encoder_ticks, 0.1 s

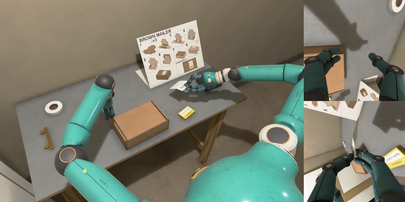R joints 100 104 -97 107 -1 22 -82, 567 -307 152, 61 66 -45, -41 -23 -88, 0, tips 0 -7 145, 12 5 146, -12 6 145. L joints 111 48 -69 75 -103 84 50, 670 115 154, 34 -1 -94, 94 -5 34, 70, tips 0 44 145, 12 -43 146, -12 -43 147. Torso joints 405. Base. Camera 4 329 930, 55 -40 -74, -58 -82 1
3190,3230,948,3270,2034,2297,1111,0,0,-7,145,12,5,146,-12,6,145,3308,2589,1265,2906,881,3001,2615,70,0,44,145,12,-43,146,-12,-43,147,405,0,0,2048

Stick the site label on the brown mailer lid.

3232,3176,937,3335,1960,2190,1231,0,0,4,139,12,-4,143,-12,-2,142,3309,2590,1266,2908,881,3002,2616,71,0,44,146,12,-43,147,-12,-43,147,405,0,0,2048
